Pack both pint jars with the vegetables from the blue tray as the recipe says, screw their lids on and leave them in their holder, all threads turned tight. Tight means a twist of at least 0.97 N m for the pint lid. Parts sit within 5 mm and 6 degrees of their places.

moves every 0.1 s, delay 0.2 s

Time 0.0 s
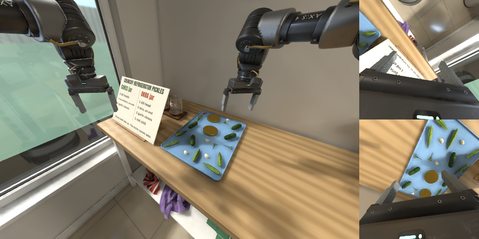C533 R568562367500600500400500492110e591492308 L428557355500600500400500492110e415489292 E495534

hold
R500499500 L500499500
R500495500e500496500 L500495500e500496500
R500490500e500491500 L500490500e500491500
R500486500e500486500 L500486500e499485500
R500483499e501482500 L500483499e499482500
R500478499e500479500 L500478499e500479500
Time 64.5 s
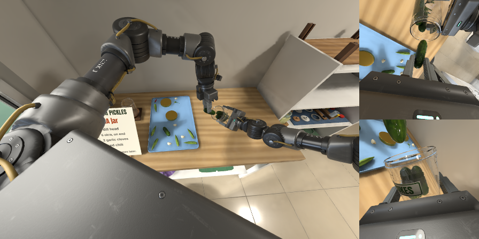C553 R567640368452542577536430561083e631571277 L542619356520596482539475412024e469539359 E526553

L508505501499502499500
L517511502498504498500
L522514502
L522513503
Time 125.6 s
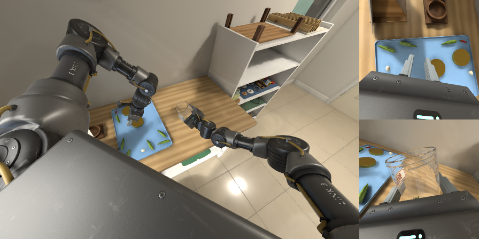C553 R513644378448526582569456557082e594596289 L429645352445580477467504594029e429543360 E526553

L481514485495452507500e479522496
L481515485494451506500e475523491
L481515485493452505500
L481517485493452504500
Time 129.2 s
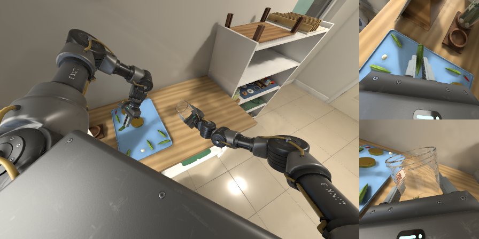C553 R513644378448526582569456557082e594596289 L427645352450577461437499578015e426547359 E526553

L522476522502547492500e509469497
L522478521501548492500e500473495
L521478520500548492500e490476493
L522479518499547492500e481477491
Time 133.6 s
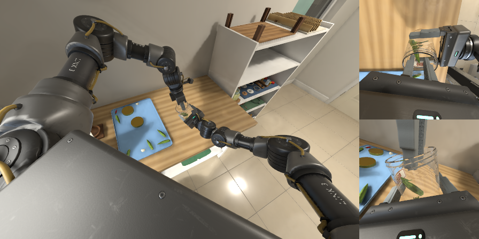C553 R513644378448526582569456557082e594596289 L511633373525597499527492404023e439539361 E526553

hold
hold
L500499499
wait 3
L493487498
R499499502 L484475496501502499500
R495498512 L469476488502510496500
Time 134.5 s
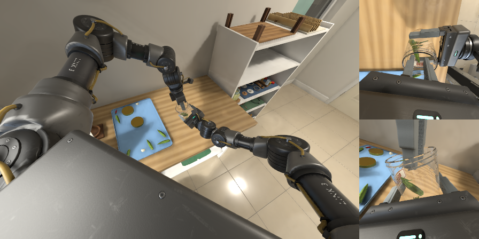C553 R513644379448526582569456557082e594596289 L511632373525597499527492404023e440538361 E526553

R491498523 L456488480503518494500
R489498530500500498500 L446501474502524492500
R491499526 L443511471501528490511
R500499504500500498500 L444521467500531487500e431521469
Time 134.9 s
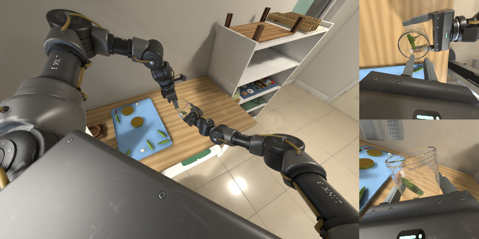C553 R511644384448525582569456558082e589596291 L499625369529596498514494401023e423535358 E526553

R509499479 L449527465499533485500e440525468
R514498469 L455533463496534483500e454532472
R511499472 L460538464493534481500
R506500484500499500500 L463544465490534481500
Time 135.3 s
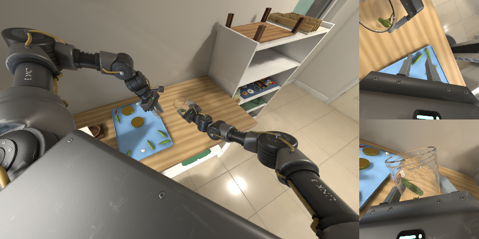C553 R512644386449527582568454558082e589594291 L478632356542589484471496404034e397543345 E526553

L467548469488532482500
R499500501 L475547476489526486500e531524521
L483544482492518491500e541514526
L492536489496510496500e536511521
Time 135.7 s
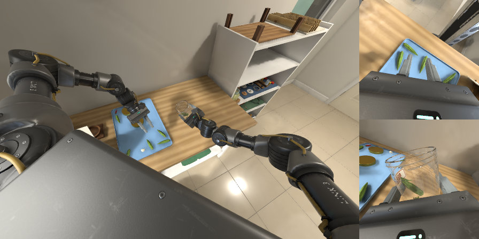C553 R514643379448527581567454558082e595594290 L462649342548573451430499429034e392555343 E526553

L497528495499504499500e523513511
R501498498 L499517498
L499507499
hold
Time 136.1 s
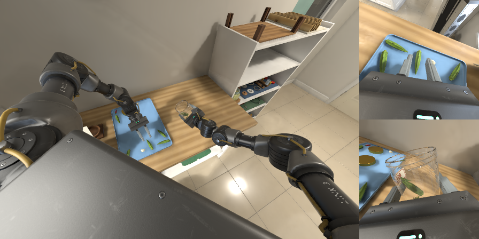C553 R513644379448527581567454558082e594594290 L457665337544564437418500442034e405561351 E526553

hold
hold
hold
L501509498
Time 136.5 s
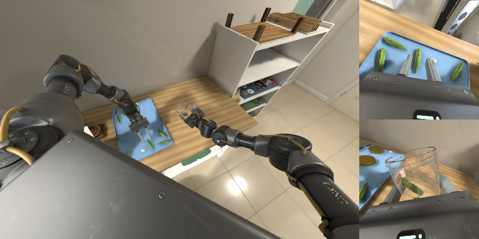C553 R514644379448527581567454558082e595594289 L457667337545564438419500442034e407563351 E526553

L501518496
L502522495
L503519496
L502512498
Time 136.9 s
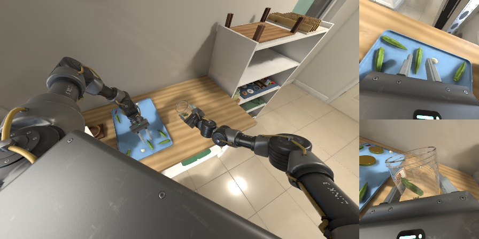C553 R514644379448527581567454558082e595594290 L457670336544564438419500442034e408565351 E526553

L501506499500500500475
hold
L500500499
hold
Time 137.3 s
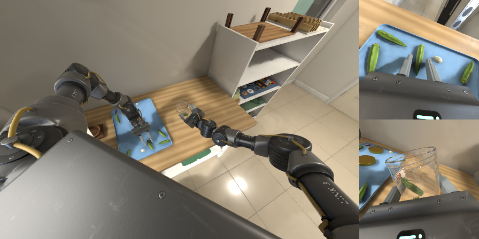C553 R514644379448527581567454558082e595594290 L458676335544564437419500442034e410570351 E526553

hold
hold
L500497499
L500485500500500500493
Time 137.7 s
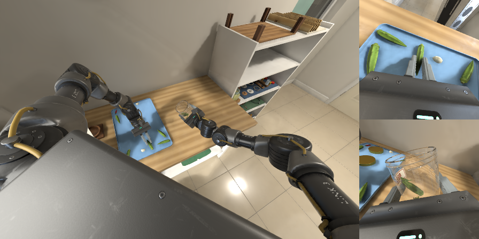C553 R514644379448527581567454558082e595594289 L458676335544564437419500442016e410570351 E526553

L501471501
L506459504501497503500e480472495
L512454507501494507500e476476491
L522454516501489513500e482482492
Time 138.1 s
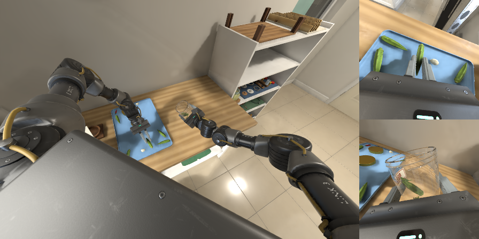C553 R514644379448527581567454558082e595594289 L458668336544565438419500442016e408565351 E526553

L530458524501484519500
L535460529501477524500
L537460531501471526500
L534457531501467525500
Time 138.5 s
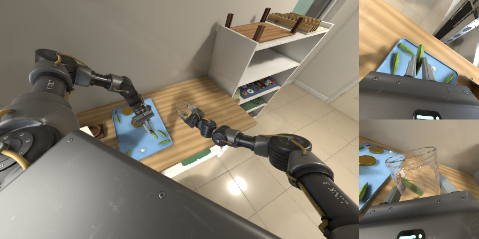C553 R514644379448527581567454558082e595594290 L468650344540575448433485427016e401556349 E526553

L530455529502464524500
L526452529504461522500
L524451528505460519500e520466506
L523458525506463515500
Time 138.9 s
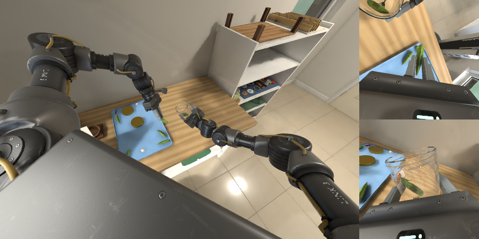C553 R514644379448527581567454558082e595594289 L481632356531589467483471406016e407546352 E526553

L524468522506469512500
L522487515503482508500
L519503508501492503500
L511508503
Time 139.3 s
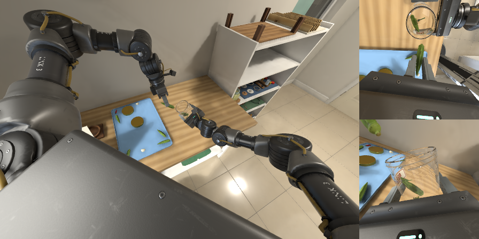C553 R514643379448527581567454558082e595594290 L491617366524596488533480408016e416534355 E526553

L504504501
hold
hold
hold
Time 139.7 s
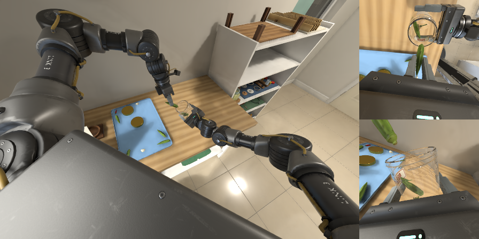C553 R514644379448527581567454558082e595594289 L495619368523597489537481409016e423534357 E526553

hold
hold
L500500500
hold
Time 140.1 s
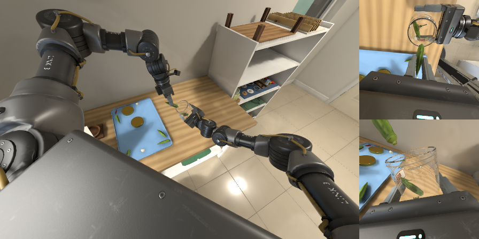C553 R514644379448527581567454558082e595594290 L494619368523597489537481409016e422534357 E526553

hold
hold
L509506501501500501500
L517513503501500502500
L522518504
